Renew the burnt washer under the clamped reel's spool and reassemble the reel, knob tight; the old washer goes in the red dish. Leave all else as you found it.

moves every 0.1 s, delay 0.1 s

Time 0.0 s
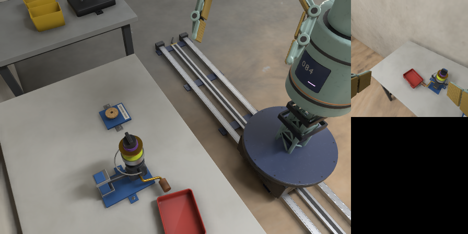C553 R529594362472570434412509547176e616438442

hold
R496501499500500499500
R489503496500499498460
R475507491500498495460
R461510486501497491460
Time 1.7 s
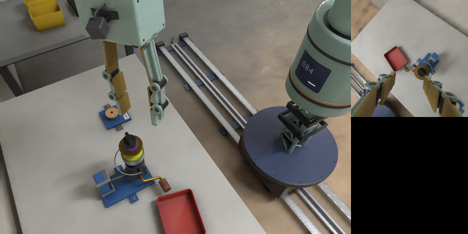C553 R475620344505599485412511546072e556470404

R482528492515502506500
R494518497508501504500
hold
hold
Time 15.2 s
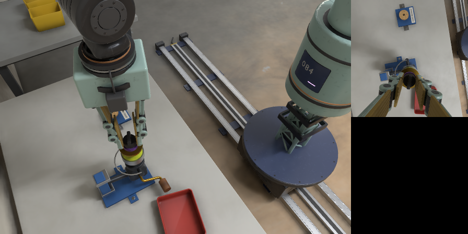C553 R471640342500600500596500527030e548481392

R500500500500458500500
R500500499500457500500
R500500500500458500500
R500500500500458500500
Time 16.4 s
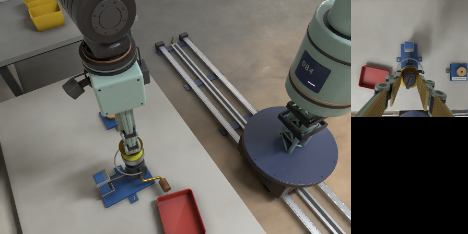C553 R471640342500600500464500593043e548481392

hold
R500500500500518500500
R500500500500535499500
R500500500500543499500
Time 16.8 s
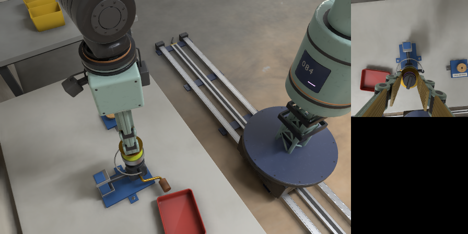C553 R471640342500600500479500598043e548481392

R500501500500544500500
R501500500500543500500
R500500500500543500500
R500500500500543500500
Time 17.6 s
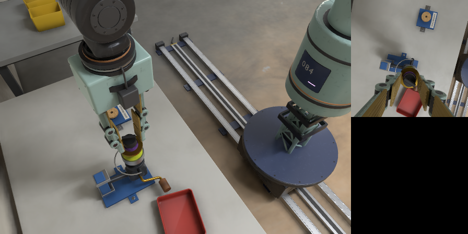C553 R471640342500600500586500550043e548481392

R500500500500543500500
R500500500500544500500
R500500500500543500500
R500499500500543500500
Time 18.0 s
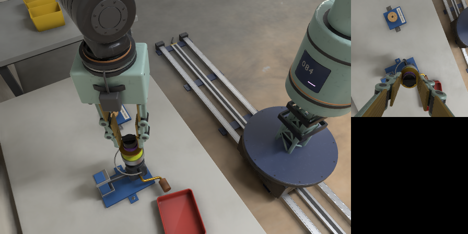C553 R471640342500600500598500482043e548481392

R500500500500543499500
R500500500500543499500
R500500500500543500500
R500500500500543500500
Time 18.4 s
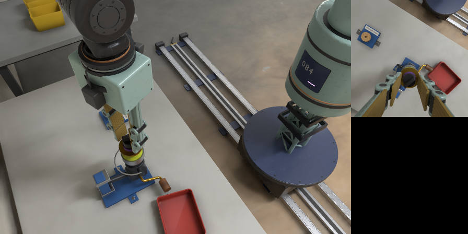C553 R471640342500600500575500434043e548481392

R500500500500543500500
R499500500500543500500
R500500500500543500500
R500500500500543500500
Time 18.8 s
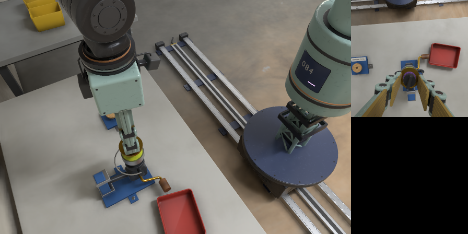C553 R471640342500600500515500401043e548481392

R500501500500543499500
R500500500500543500500
R500500500500543500500
R501500500500543500500
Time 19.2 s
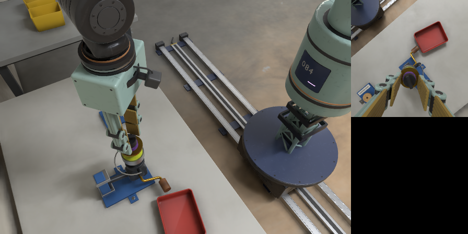C553 R471640342500600500461500408043e548481392

R500500500500543500500
R500500500500543500500
R500500500500543500500
R500500500500542500500
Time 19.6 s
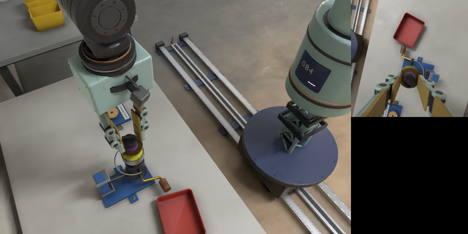C553 R471640342500600500411500455043e548481392

R500500500500534500500
R500499500500524500500
R500500500500513500500
hold
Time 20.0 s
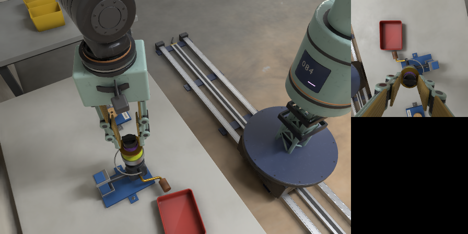C553 R471640342500600500400500491043e548481392

hold
R500500500500499500460
R500500500500500500460
R500500500500500500460
R500500500500500500461
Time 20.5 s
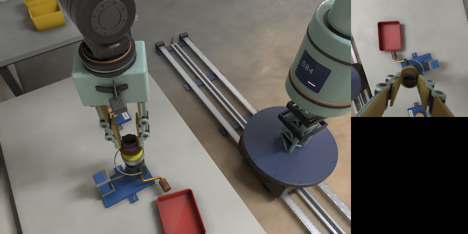C553 R471640342500600500400500491039e548481392

hold
hold
R500500500500499500500
R500500500500486500500
R500500500500469500500
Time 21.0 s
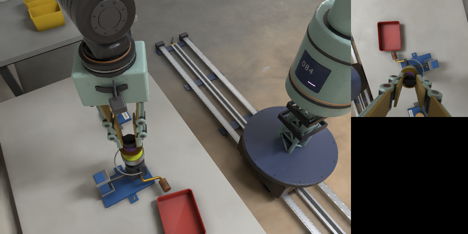C553 R471640342500600500400500491031e548481392

R500500500500460500500
R500500500500458500500
R500500500500457500500
R500500500500457500500
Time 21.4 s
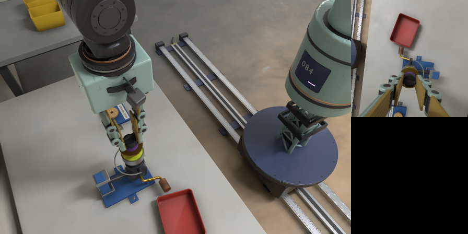C553 R471640342500600500417500444031e548481392

R500500500500457500500
R500500500500457500500
R500500500500457500500
R500500500500457500500
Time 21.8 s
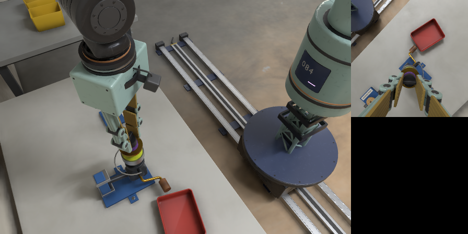C553 R471640342500600500466500406031e548481392

R500500500500457500500
R500500500500457500500
R500500500500458500500
R500500500500457500500
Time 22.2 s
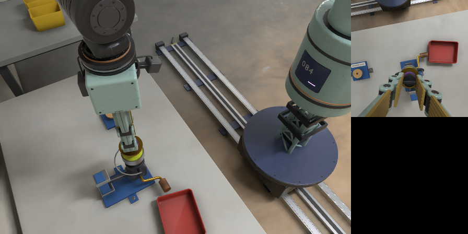C553 R471640342500600500527500404031e548481392

R500499500500457500500
R500499500500457500500
R500500500500457500500
R500500500500457500500
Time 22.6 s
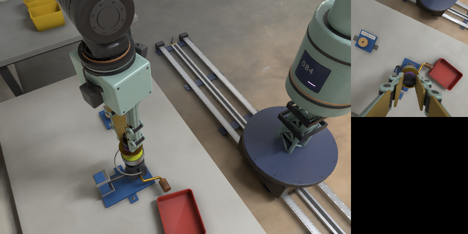C553 R471640342500600500582500443031e548481392

R500500500500457500500
R500500500500457500500
R500500500500458500500
R500500500500458500500
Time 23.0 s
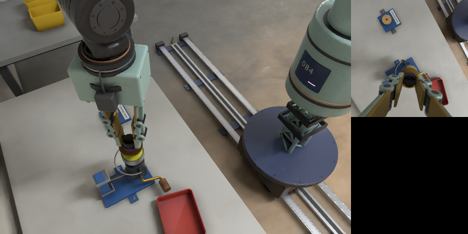C553 R471640342500600500600500502031e548481392

R500499500500457500500
R500500500500457500500
R500500500500457500500
R500500500500457500500
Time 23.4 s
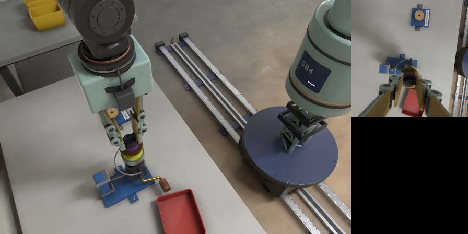C553 R471640342500600500581500559031e548481392

R500500500500457500500
R500500500500458500500
R500500500500458500500
R500500500500457500500
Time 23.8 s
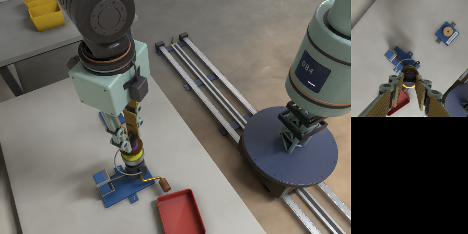C553 R471640342500600500538500592031e548481392

R500500500500457500500
R500500500500457500512
R500500500500468500500
R500500500500485500500
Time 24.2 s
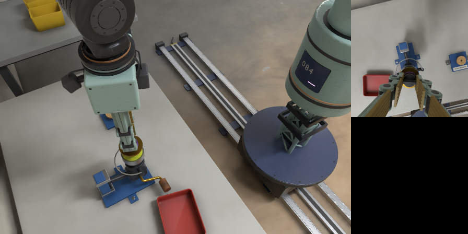C553 R471640342500600500478500598031e548481392

hold
hold
hold
R500500500500517500500
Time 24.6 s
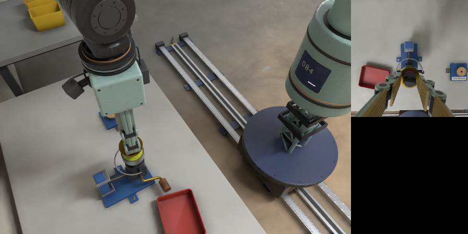C553 R471640342500600500465500594043e548481392

R500500500500535500500
R500500500500543500500
R500500500500543500500
R500500500500544500500
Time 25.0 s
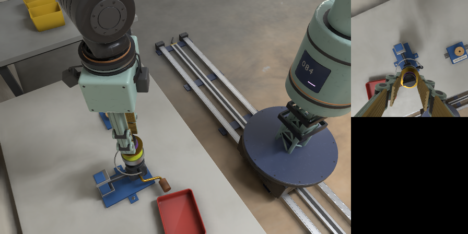C553 R471640342500600500511500599043e548481392

R500500500500544500500
R500500500500543500500
R500500500500543500500
R500500500500543500500
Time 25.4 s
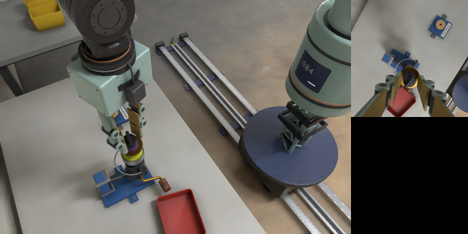C553 R471640342500600500573500568043e548481392

R500500500500543500500
R500500500500543500500
R500500500500543500500
R500500500500544500500
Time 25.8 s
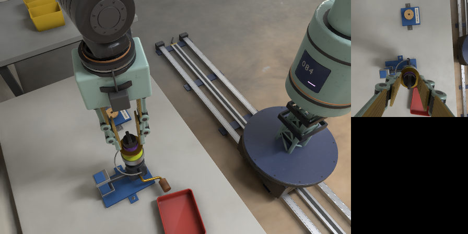C553 R471640342500600500599500513043e548481392

R500500500500544500500
R500500500500543500500
R500500500500543500500
R500500500500543500500
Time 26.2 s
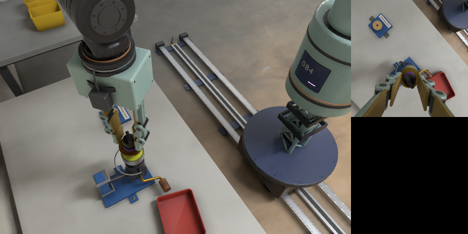C553 R471640342500600500591500459043e548481392

R500500500500543500500
R500500500500543500500
R500500500500543500500
R500500500500543500500
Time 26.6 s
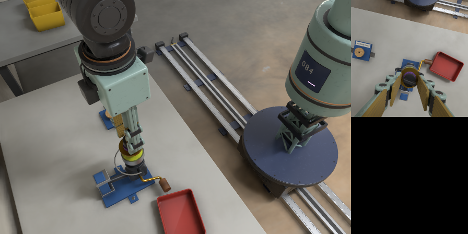C553 R471640342500600500550500414043e548481392

R500500500500543500500
R500499500500543500500
R500499500500543500500
R500500500500544500500
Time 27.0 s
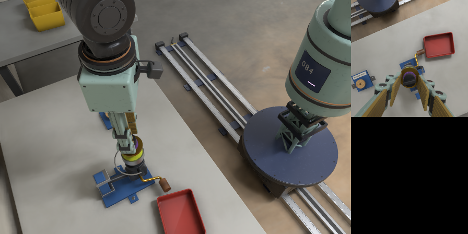C553 R471640342500600500490500400043e548481392

R500501500500544500500
R500500500500543500500
R500500500500543500500
R500500500500543500500
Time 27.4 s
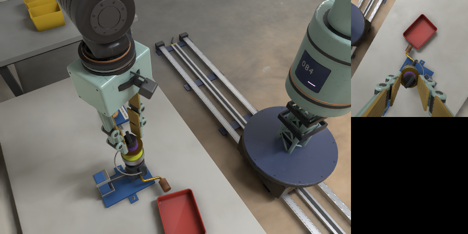C553 R471640342500600500428500431043e548481392

R500500500500543500500
R500500500500542500500
R500500500500535500500
R500500500500524500500
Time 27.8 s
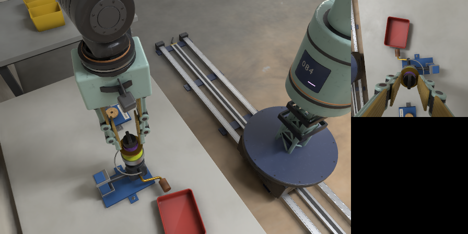C553 R471640342500600500403500477043e548481392

R501500500500512500500
hold
R500500500500501500500
R500500500500500500460
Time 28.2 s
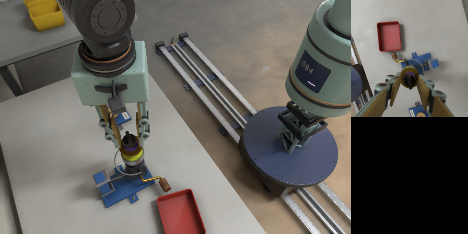C553 R471640342500600500400500493043e548481392

R500500500499500500460
R500500500500500500460
R500500500500500500469
R500500500500498500500
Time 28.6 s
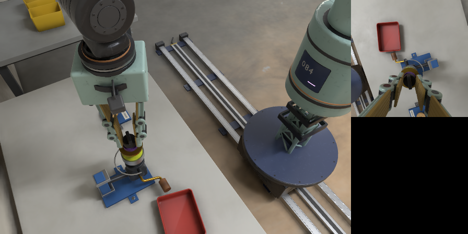C553 R471640342500600500400500493030e548481392

R500500500500486500500
R500500500500470500500
R500500500500459500500
R500499500500457500500
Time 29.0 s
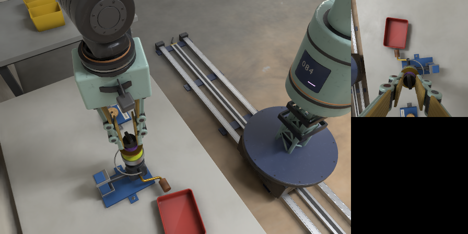C553 R471640342500600500406500466030e548481392

R500499500500457500500
R500499500500457500500
R500499500500457500500
R500499500500457500500
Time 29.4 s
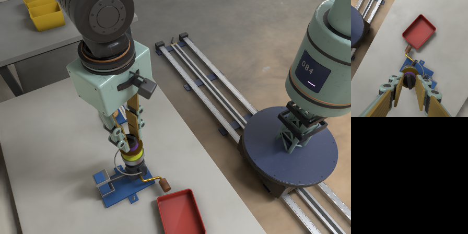C553 R471640342500600500444500417030e548481392

R500499500500456500500
R500499500500457500500
R500499500500457500500
R500499500500457500500
